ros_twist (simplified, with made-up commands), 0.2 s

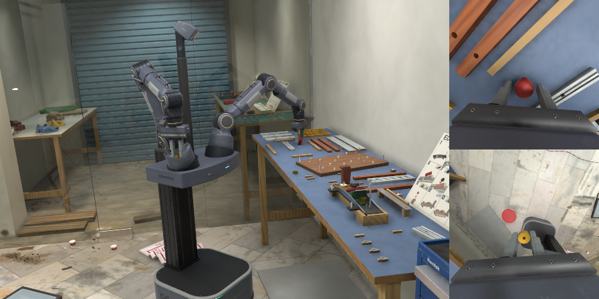R 298 -403 1073, 1 0 -100, -94 -34 -1, 25. L 246 709 891, 0 1 -100, -2 -100 -1, 53. Base. Camera 1542 -1598 1499, -62 75 -24, 78 62 -6

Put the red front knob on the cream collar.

right_twist: {linear: {x: 0.000, y: 0.000, z: 0.000}, angular: {x: 0.00, y: 0.00, z: 0.00}}
right_gripper: {position: 0.000}
left_twist: {linear: {x: -0.001, y: 0.000, z: -0.009}, angular: {x: 0.00, y: 0.00, z: 0.00}}
left_gripper: {position: 0.053}
cmd_vel: {linear: {x: 0.000, y: 0.000}, angular: {z: 0.00}}
